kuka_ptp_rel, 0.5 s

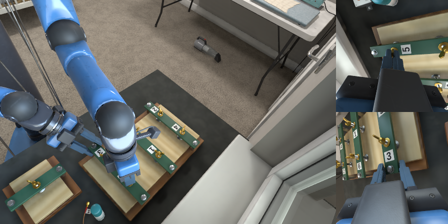R joints -37 4 90 6 -47 36, 502 124 912, 53 50 -68, 14 -85 -51, 33. L joints -6 30 71 0 -87 -98, 661 150 949, 24 -3 -97, -94 25 -24, 5. Torso joints 776. Base. Camera 823 53 1521, -39 46 -80, 62 77 14

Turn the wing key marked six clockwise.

R: GRIP(23.6)
L: PTP_REL {A1 0.00, A2 -0.15, A3 0.23, A4 -0.01, A5 0.13, A6 0.01}
L: GRIP(20.3)
